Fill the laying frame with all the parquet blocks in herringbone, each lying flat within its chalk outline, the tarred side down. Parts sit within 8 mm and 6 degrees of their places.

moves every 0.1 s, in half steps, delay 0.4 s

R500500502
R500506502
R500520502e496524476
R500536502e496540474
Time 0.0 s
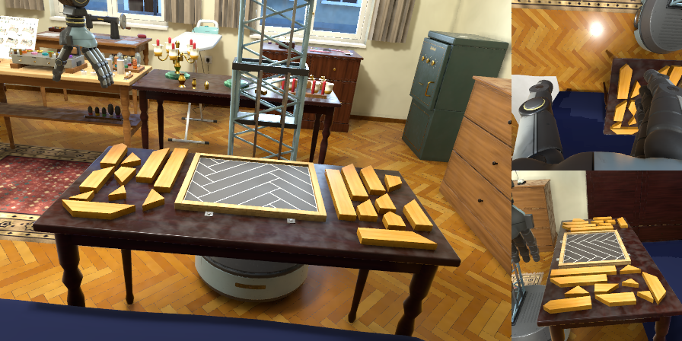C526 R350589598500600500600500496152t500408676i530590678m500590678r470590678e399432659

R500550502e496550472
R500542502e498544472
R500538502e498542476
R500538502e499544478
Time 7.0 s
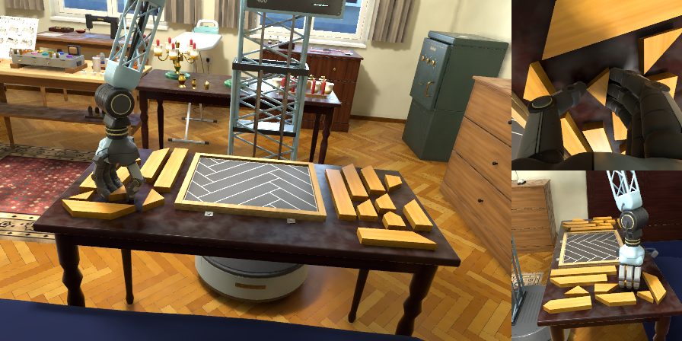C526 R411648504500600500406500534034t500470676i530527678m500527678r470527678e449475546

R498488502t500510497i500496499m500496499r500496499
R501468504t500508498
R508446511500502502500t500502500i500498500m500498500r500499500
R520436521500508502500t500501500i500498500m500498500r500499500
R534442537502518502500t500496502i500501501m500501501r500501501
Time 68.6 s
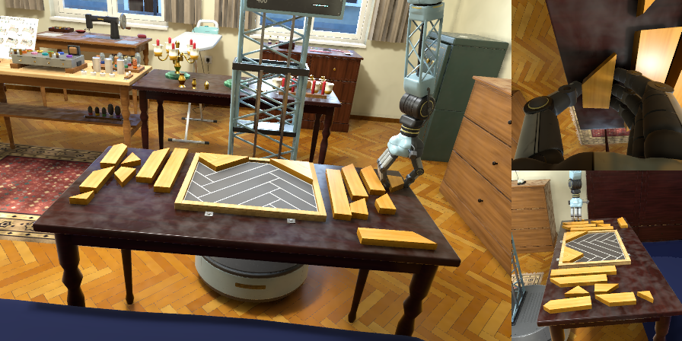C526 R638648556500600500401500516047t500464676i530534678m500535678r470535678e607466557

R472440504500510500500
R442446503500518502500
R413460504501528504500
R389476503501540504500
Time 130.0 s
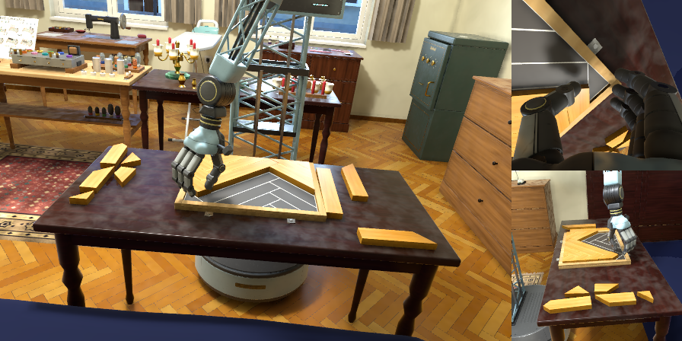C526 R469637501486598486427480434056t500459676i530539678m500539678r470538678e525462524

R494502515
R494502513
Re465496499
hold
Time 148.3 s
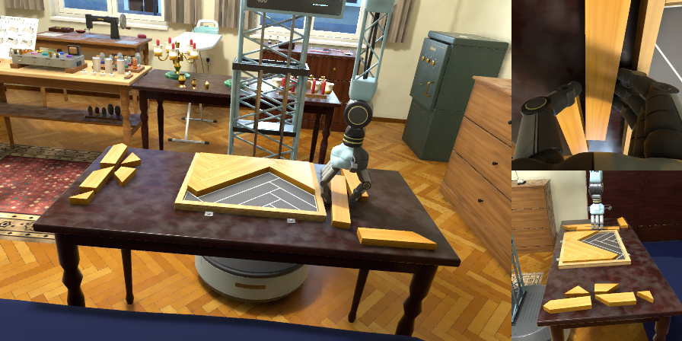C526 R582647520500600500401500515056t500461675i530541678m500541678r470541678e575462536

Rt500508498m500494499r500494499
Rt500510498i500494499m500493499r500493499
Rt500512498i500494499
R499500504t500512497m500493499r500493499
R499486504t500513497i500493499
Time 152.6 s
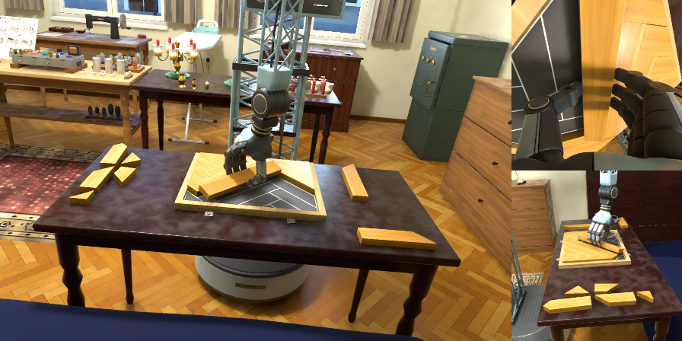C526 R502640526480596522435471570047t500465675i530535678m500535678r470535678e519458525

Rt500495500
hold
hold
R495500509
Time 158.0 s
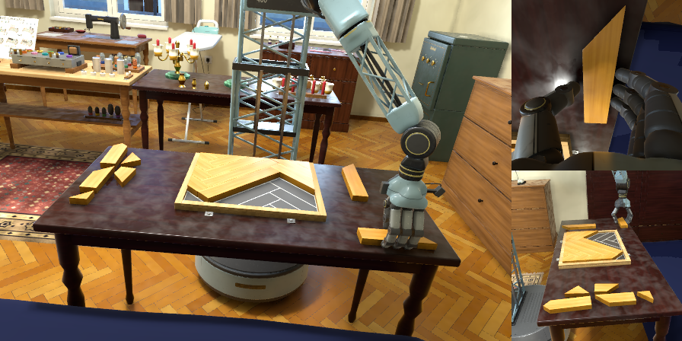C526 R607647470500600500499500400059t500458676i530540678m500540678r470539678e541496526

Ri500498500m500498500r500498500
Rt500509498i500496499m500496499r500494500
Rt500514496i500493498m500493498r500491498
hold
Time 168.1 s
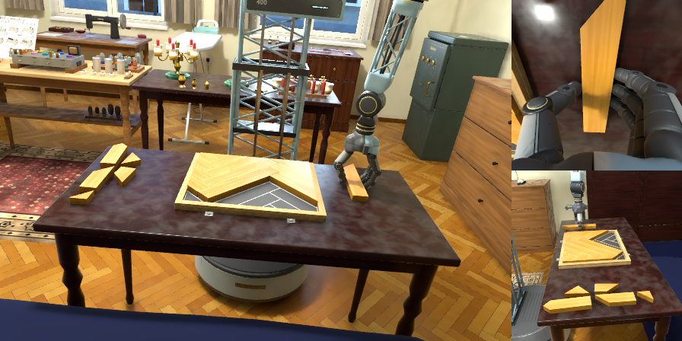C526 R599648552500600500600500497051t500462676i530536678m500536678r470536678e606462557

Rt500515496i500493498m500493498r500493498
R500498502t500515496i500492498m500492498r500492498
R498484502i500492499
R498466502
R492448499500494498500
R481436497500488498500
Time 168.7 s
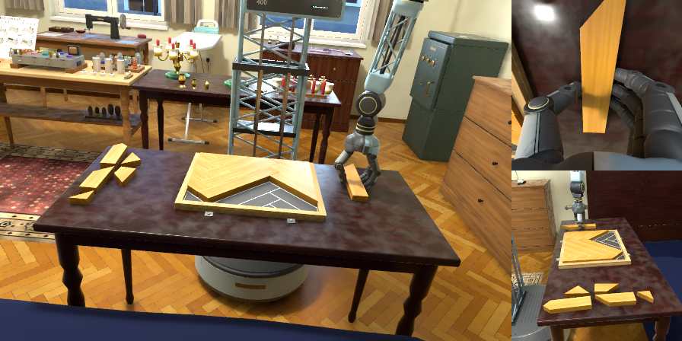C526 R599648552500600500600500497047t500464676i530534678m500534678r470534678e606462558

R460440488501474496500
R440454479501460494500
R420470470501444494500
R412482467503434493500
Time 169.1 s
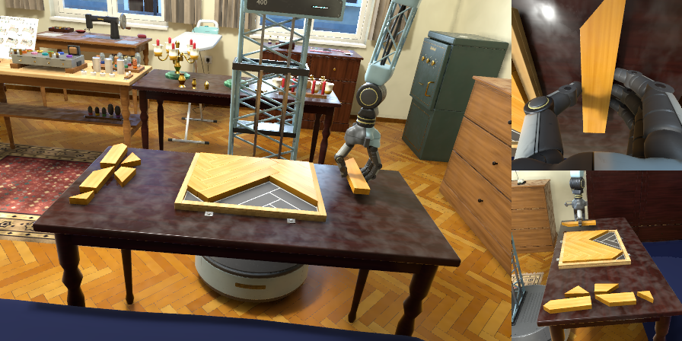C526 R598639552501600500600499500046t500464676i530534678m500534678r470534678e605456558

R416490469505436493500
R421494472505444493500
R432496478505452493500
R449500488503462495500
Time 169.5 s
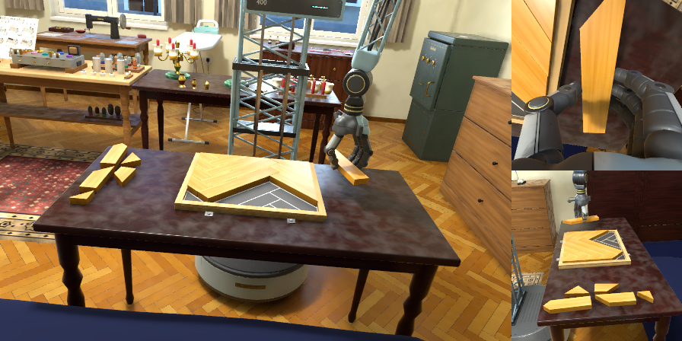C526 R582630545506600502592494539046t500464676i530534678m500534678r470534678e588445548

R462502492504470497500
R469502499504476499500
R467502497504476497500
R465502495504474497500
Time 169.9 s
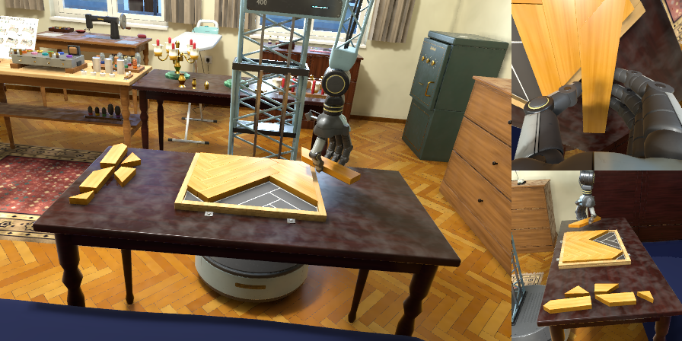C526 R568629539509599507571489569046t500464676i530534678m500534678r470534678e567443537

R464502492504474497500
R464500490502474498500e311536469
R464500490502474498500e337538481
R466502491502472498500e354540489
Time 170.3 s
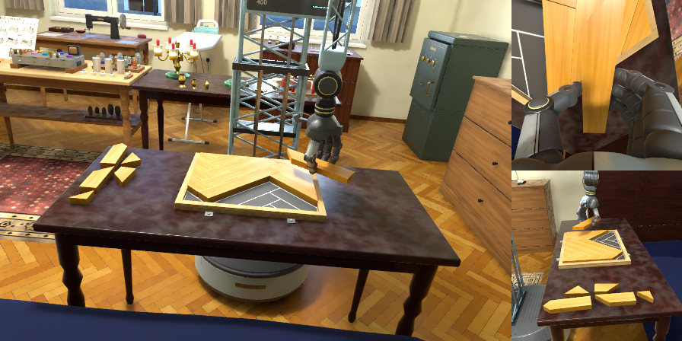C526 R561628537508599512556486582046t500464676i530534678m500534678r470534678e546444531

R464504490504472497500e368544495
R453504485504466497500e366546501
R445504483506458497500e361556506
R438504478506452497500e370558511
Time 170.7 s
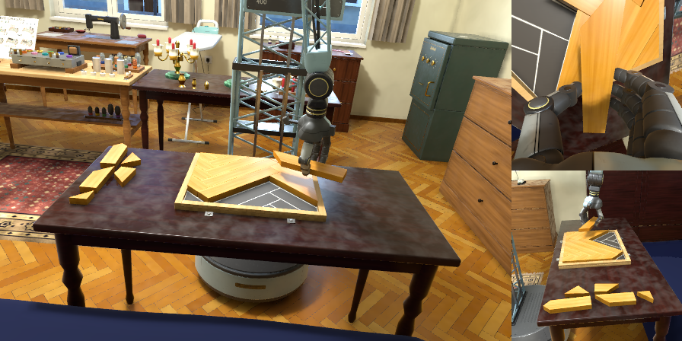C526 R554628534507599514541484590046t500464676i530534678m500534678r470534678e525446528

R431508475508446497500e391558513
R425510472508442499500e411554514
R420512468508436501500e435554510
R415514465507432503500e453550508
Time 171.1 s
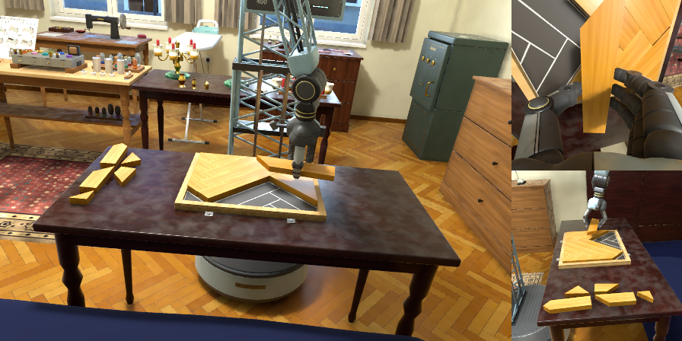C526 R543628529503598519514480597046t500464676i530534678m500534678r470534678e502451528

R416516467507434503500
R422514470505440503500
R438512478503452504500
R457510485503466504500
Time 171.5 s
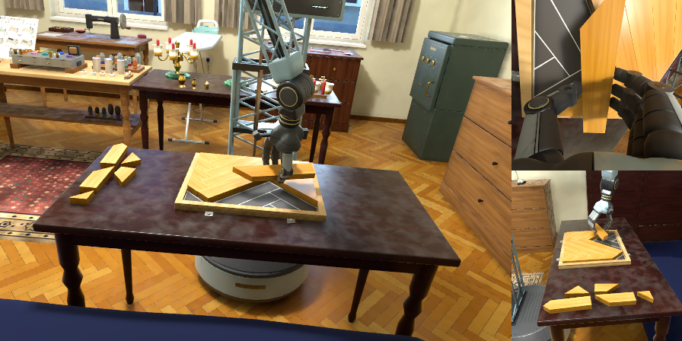C526 R526631522494597525471474592046t500464676i530534678m500534678r470534678e483459531

R476506490501482504500
R489502498
R498500500498498500500
hold
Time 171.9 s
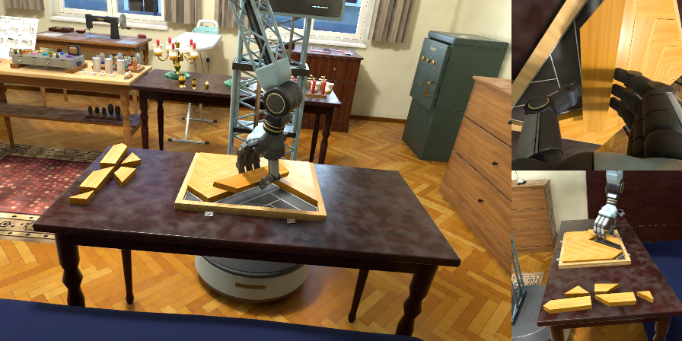C526 R510633516482595524438470572046t500464676i530534678m500534678r470534678e477463532

hold
R500508500498500502500
R500520498
R502528498498498502500
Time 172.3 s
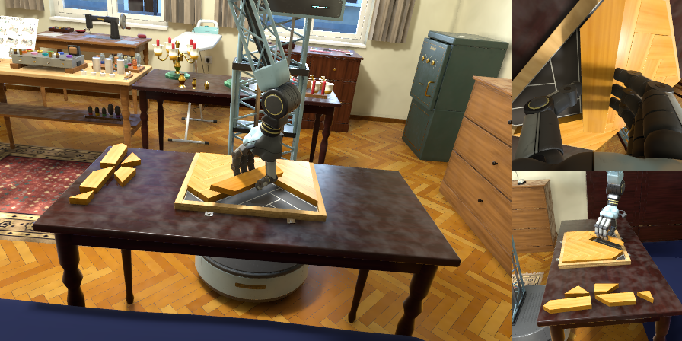C526 R508634515480595523434470569046t500464676i530534678m500534678r470534678e477464532

R500530500r500493499
R503526504t500507498i500496499m500496499r500497499
R503516504t500499500i500500501m500501500r500501500
R503508504i500501500
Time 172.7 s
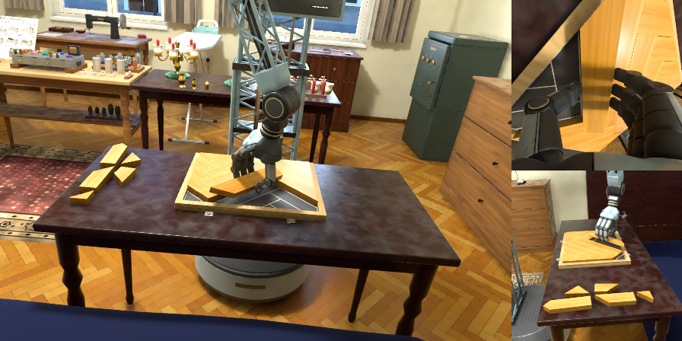C526 R508637514479595522434469569046t500464676i530534678m500534678r470534678e478466532

R503504504i500501500m500501500r500501500
Rt500499500i500501499m500501500r500501500
R501502504t500496500i500504500m500504500r500504500
hold
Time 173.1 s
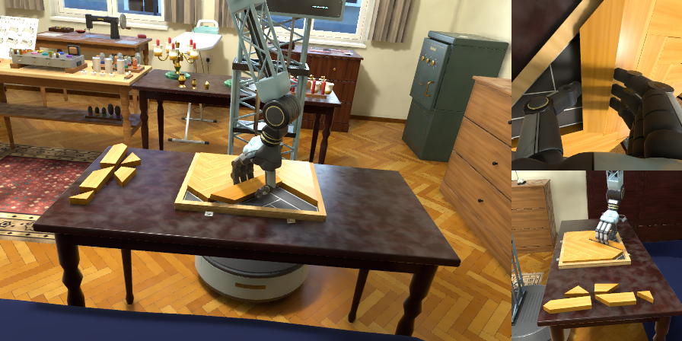C526 R508641514479595522434469568050t500462676i530535679m500535678r470535678e480471531

hold
hold
R495500507t500498500
R492500511
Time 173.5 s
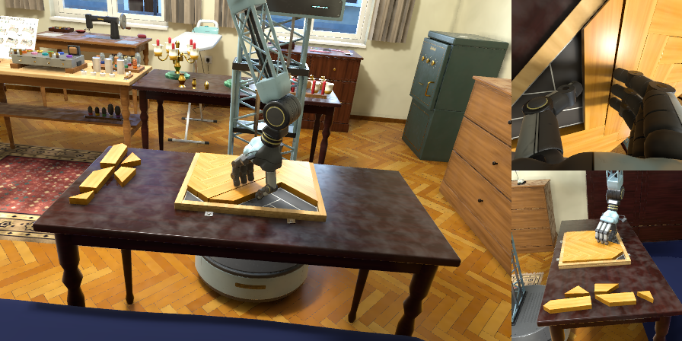C526 R509642515479595522434469568053t500461676i530537678m500537678r470537678e480471530

R490500514
R492500511
R493500507t500501500
hold
hold
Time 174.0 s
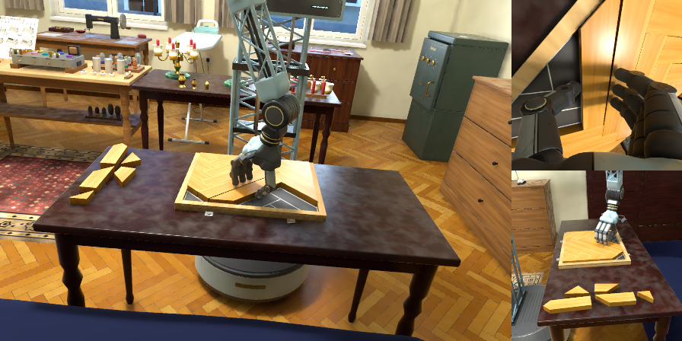C526 R508642516479595522434469568057t500459676i530538678m500539678r470539678e480470531

hold
R502486500t500502500
R504470497t500503500
R496468503500504500500
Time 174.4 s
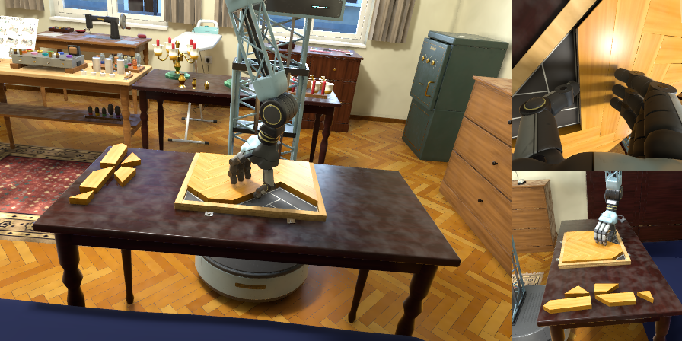C526 R507641517479595522434470568058t500457676i530538678m500539678r470539678e479470531

R482476511498512500500t500499500i500502500m500501500r500501500
R453480522498524498500
R426480532495536497500
R401482542493548497500
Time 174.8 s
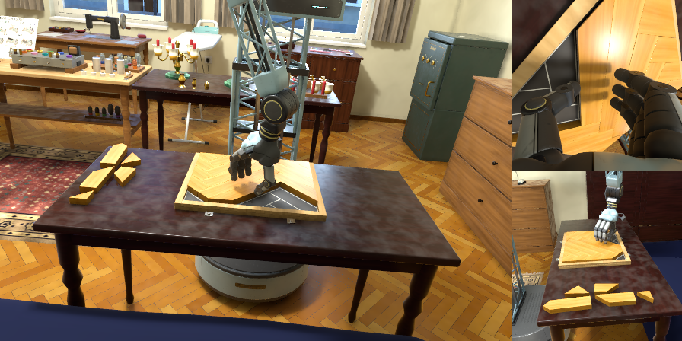C526 R507636516479595522435469569056t500459676i530538678m500539678r470539678e478465532

R390486550493558495500
R385488553493562495500
R383490553491562497500
R383492553492562499500
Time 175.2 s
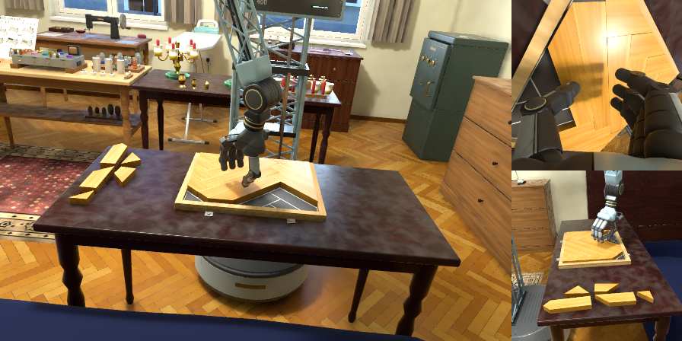C526 R495633521485596523450472582058t500458676i530540678m500539678r470539678e469461536

R387494554492562499500
R385496553492562501500
R385498553492562503500
R385500555492562503500
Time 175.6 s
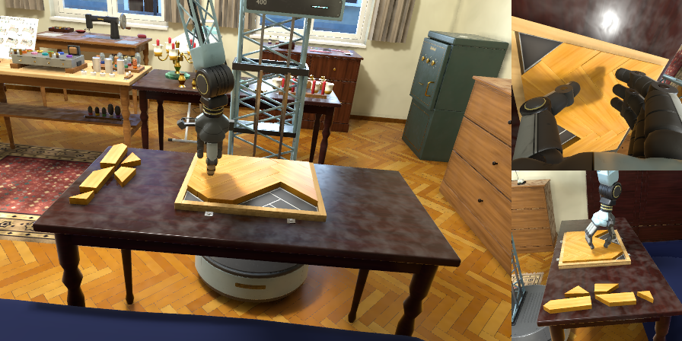C526 R468630533499598521497479598059t500458676i530540678m500540678r470540678e442453555

R387502554490562504500
R385504553491562506500
R387506552493560505500
R389508552495560507500e459514561
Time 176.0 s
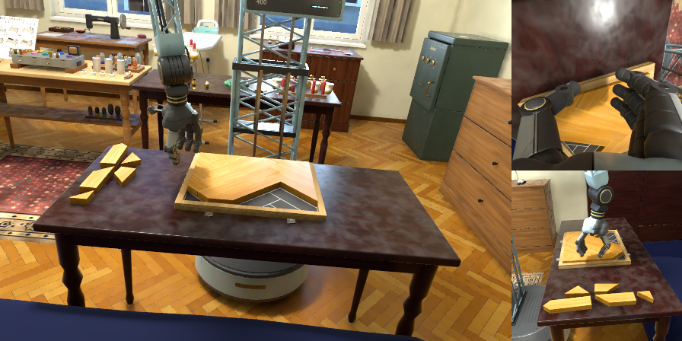C526 R446629543506599515536484592059t500458676i530540678m500540678r470540678e430450568

R387510554495562507500e467518550
R389512552495562509500e471518547
R388512550495560509500e473524545
R396514549497554509500
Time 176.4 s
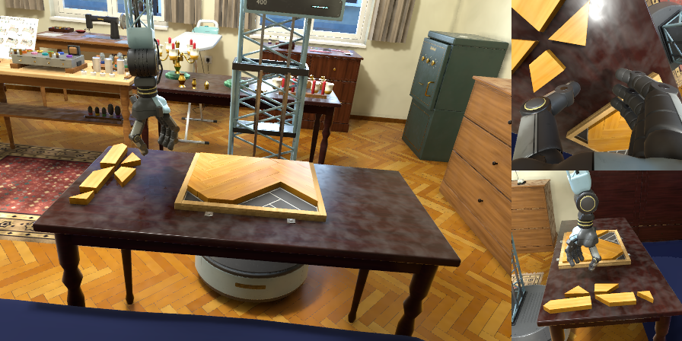C526 R418630555507600505578491562059t500458676i530540678m500540678r470540678e415450590

R410512543497548507500
R434510533499536506500
R455506523499522504500
R477504510500510502500
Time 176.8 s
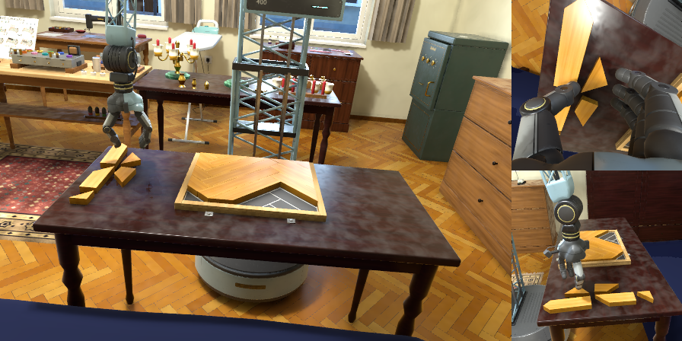C526 R395632565503600500597497523059t500458676i530540678m500540678r470540678e408453603

R493502505500504502500
hold
R502500502
hold
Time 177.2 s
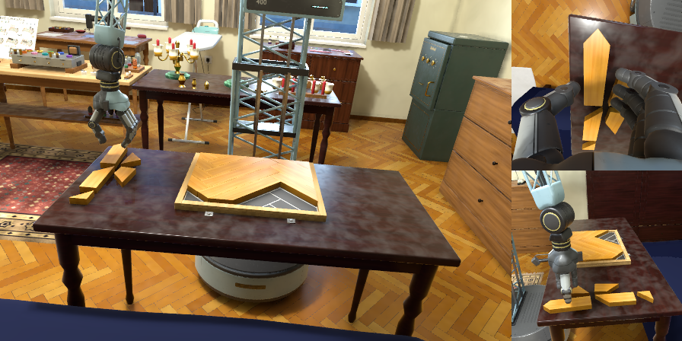C526 R384634570501600499600499504059t500458676i530540678m500540678r470540678e405455608

hold
R498522500
R496540499500498502500
R496550499
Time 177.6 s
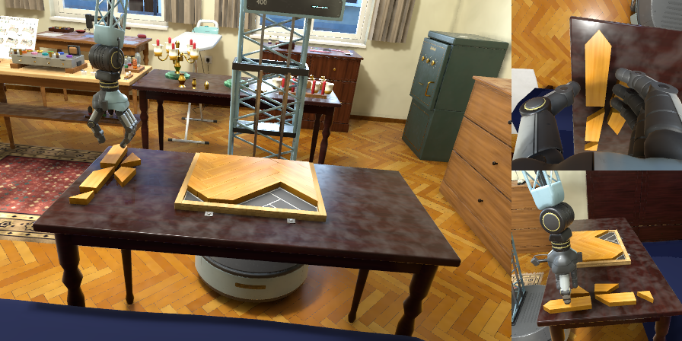C526 R384634570500600499600500503059t500458676i530540678m500540678r470540678e405455608

R496544499
R500534502
R500522502
R496510501
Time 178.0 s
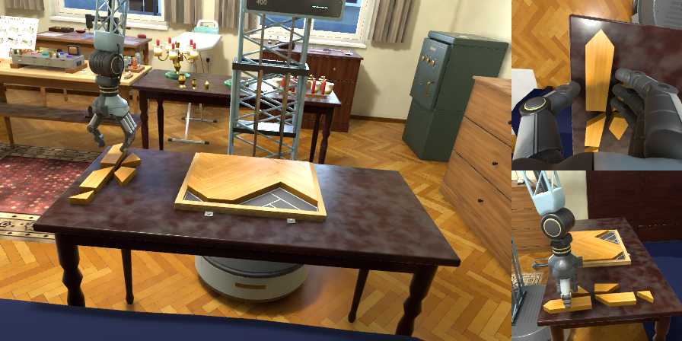C526 R383639570499600500600501504059t500458676i530540678m500540678r470540678e405459606

R494504501
R496504503
R498506502t500502500i500498500m500499500r500499500
R498508502
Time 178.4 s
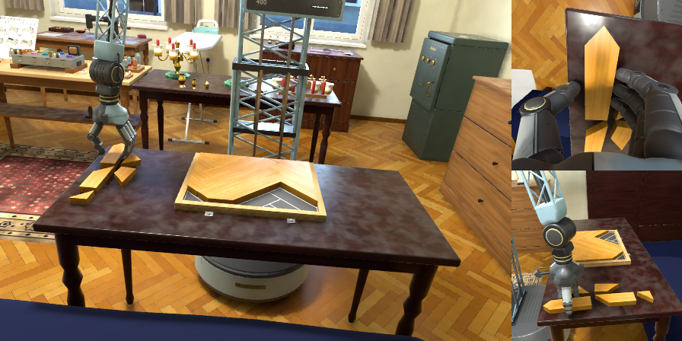C526 R382645570499600500600501504059t500458676i530540678m500540678r470540678e405467605

R498508502t500506499i500496499m500497500r500497500
R500506502t500510498i500495499m500495499r500495499
R502504500t500514497i500493499m500493499r500493499
hold
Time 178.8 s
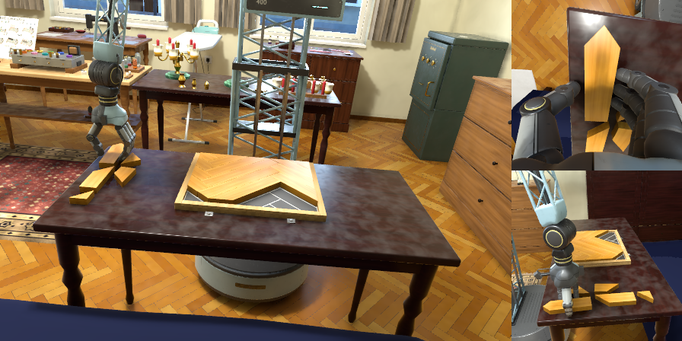C526 R382646570499600500600501504058t500458676i530540678m500540678r470539678e404467606

R502502502t500512497i500492499m500492499r500492499
Ri500492499
Rt500512497i500492499m500492499r500492499
hold
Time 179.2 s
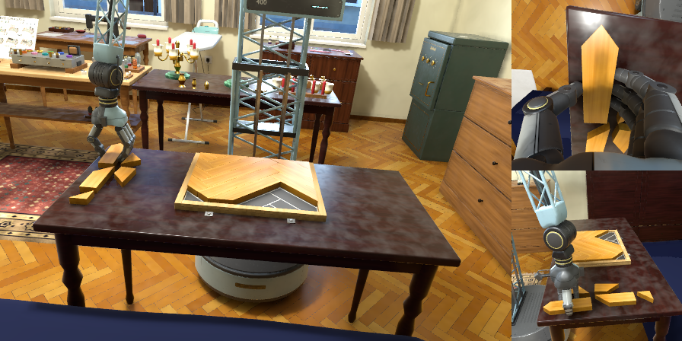C526 R382647570499600500600501504048t500465675i530536677m500536677r470536677e404468605

Rt500513497m500493499
R500500502
R500486502
R502468502
R508448499500496500500
R521438495500488500500
R541444487498474502500
R562458480498460502500
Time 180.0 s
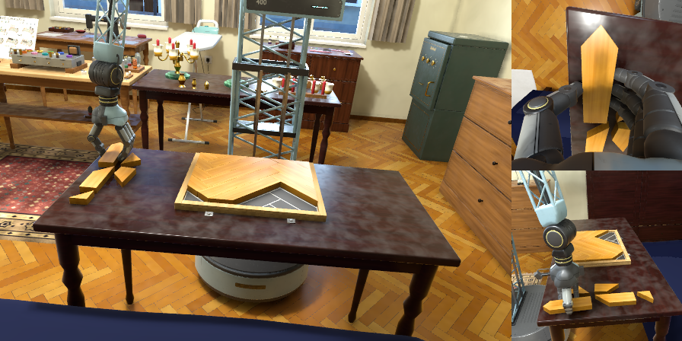C526 R382645570499600500600501504047t500465675i530535678m500535678r470535678e404467605

R581474473500446502500
R588486468501438504500
R582494471499442504500
R571494477498452502500
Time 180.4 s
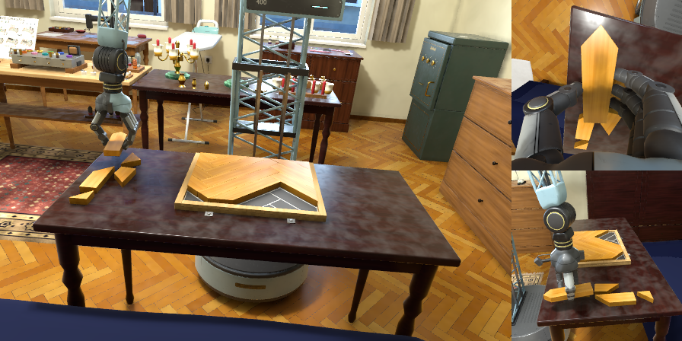C526 R388633567498600499598502517047t500465675i530535678m500535678r470535678e407455603

R564496482498456502500
R564496482498454502500e580500402
R571498477498452502500e579504412
R575498476498450502500e574506428
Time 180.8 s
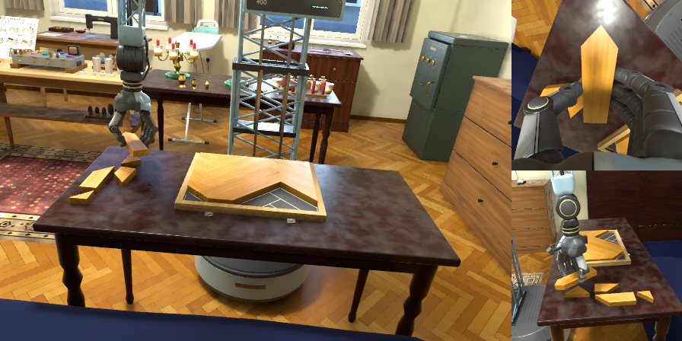C526 R406630560496600497582505556047t500465675i530535678m500535678r470535678e419447583

R583498475496444503500e573504436
R592496469496436503500e575504439
R598496468496432501500e589506435
R600498468496430501500e597510436
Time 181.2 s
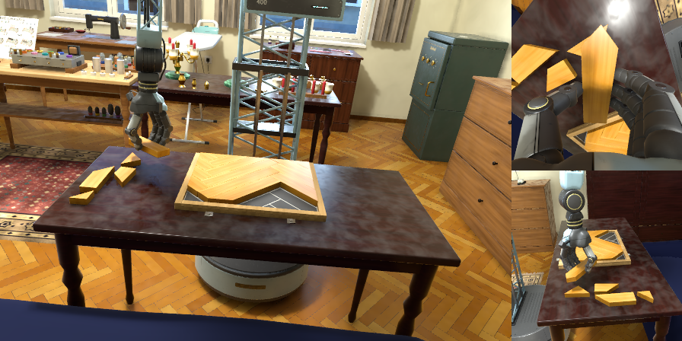C526 R422629554496600493554508584047t500465675i530535678m500535678r470535678e442445558

R598500468496430499500e598512442
R596500466494432499500e593512451
R598500466494432499500
R598502466496430499500
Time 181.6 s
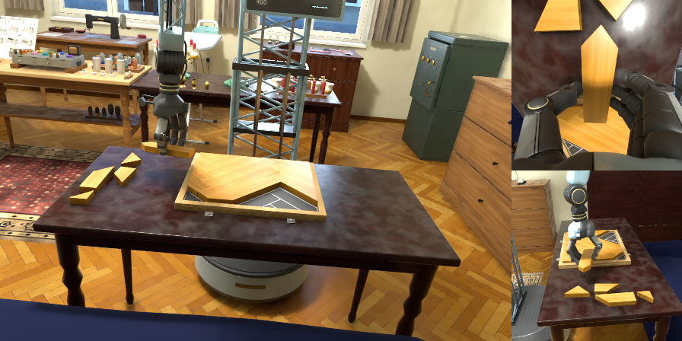C526 R439628548499599489514511598047t500465675i530535678m500535678r470535678e456445547

R598502466495430497500
R598504466495432495500
R596504468497432494500
R596506466497432494500
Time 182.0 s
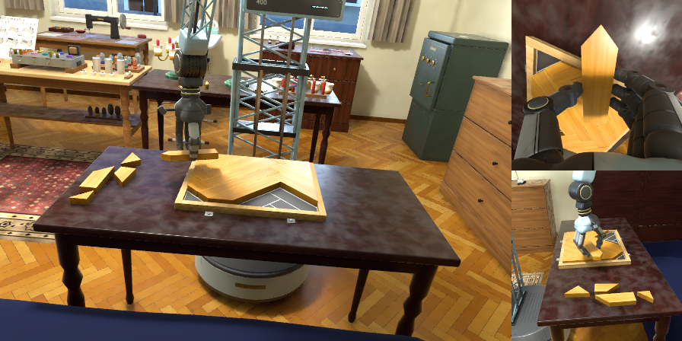C526 R460628540505599486463515592047t500465675i530535678m500535678r470535678e479447535

R598506464497432494500
R598508466497430494500
R598508466497430494500
R598508466499432494500
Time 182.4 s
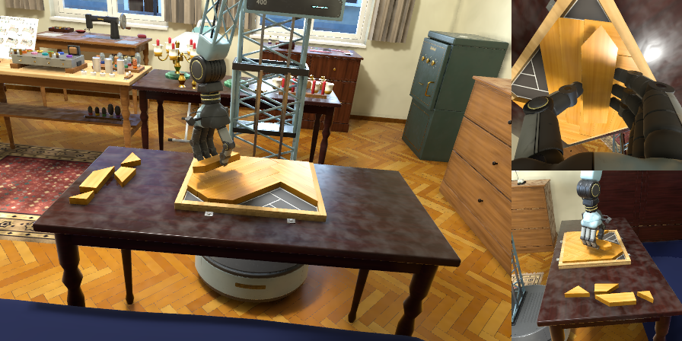C526 R484629531516598490419519556047t500465675i530535678m500535678r470535678e501448529

R598508464499432494500e582524491
R596508465499432494500e608530493
R598508464501432494500e619540495
R598510464501432496500e622542501
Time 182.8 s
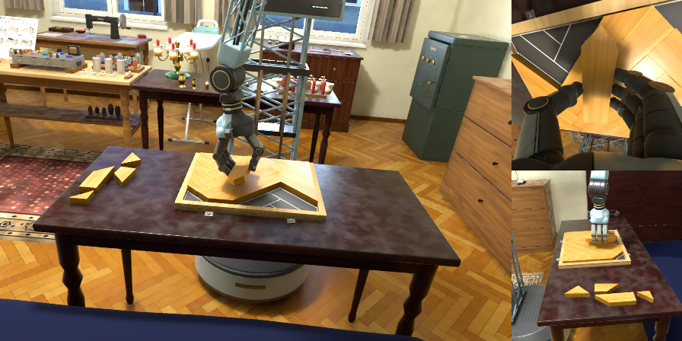C526 R502630524522598497404522514047t500465675i530535678m500535678r470535678e511448527

R590510467501438496500e616544506
R581510473501448496500
R559506478502462498500
R541504487500474500500
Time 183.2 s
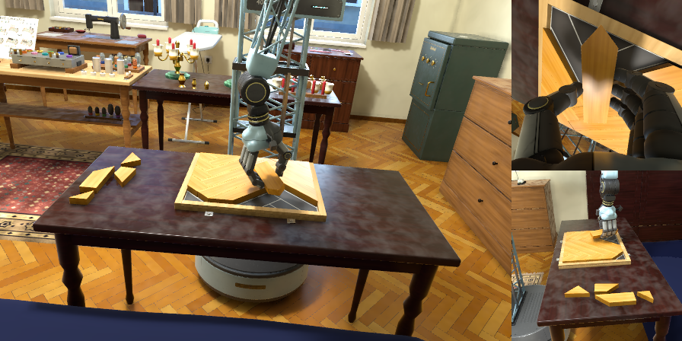C526 R523631515524597510410526465047t500465675i530535678m500535678r470535678e529451527

R519502495
R504500499500496498500
R498500502500500498500
hold
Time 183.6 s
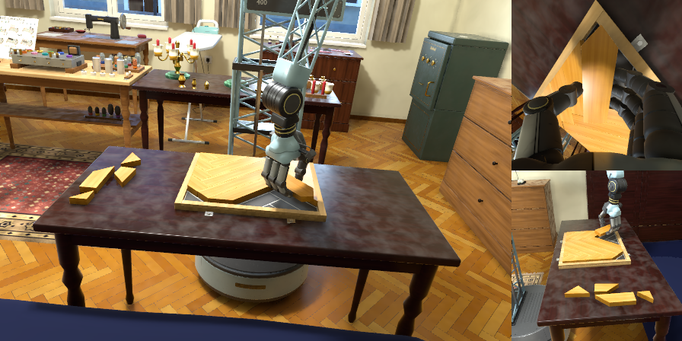C526 R538633510521596520428529437047t500465675i530535678m500535678r470535678e549456528

R500502502
R505514507
R508528511500500498500
R506532509
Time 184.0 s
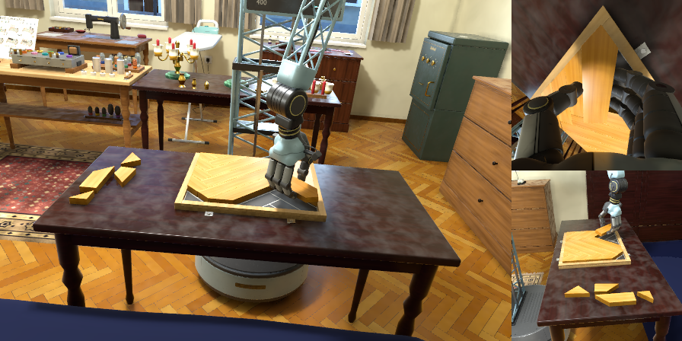C526 R540633509521596520430529434047t500465675i530535678m500535678r470535678e551457529

R501530506t500509498i500494499m500495499r500495499
R499522506t500503500i500498500m500498500r500498500
R497514507t500499500i500501500m500501500r500501500
R497508505
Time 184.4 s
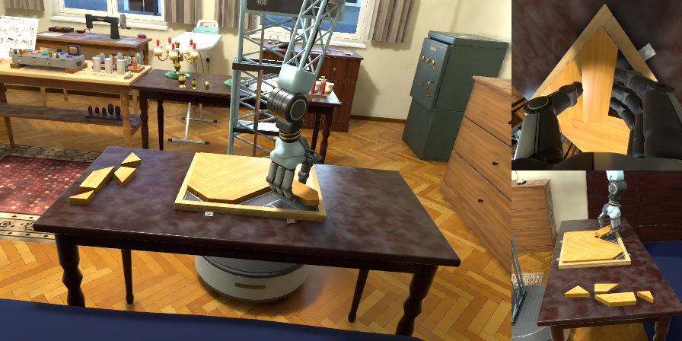C526 R541637510521596520431529434047t500465675i530535678m500535678r470535678e551459528

Ri500501500m500501500r500501500
Rt500499500i500501500m500501500r500501500
Rt500497500i500503500m500503500r500503500
Rt500496500
